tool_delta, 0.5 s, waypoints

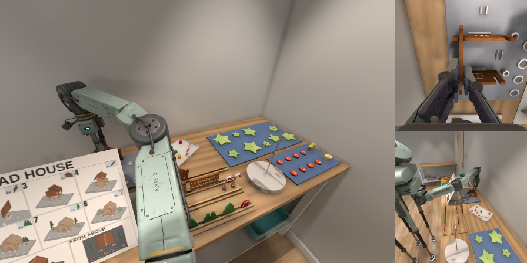R -436 397 478, 0 100 0, 38 0 -92, 6. Base. Head -24 33. Camera 1367, 0 55 83, 100 0 0

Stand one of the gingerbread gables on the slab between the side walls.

R500500500499501500510 B500500500
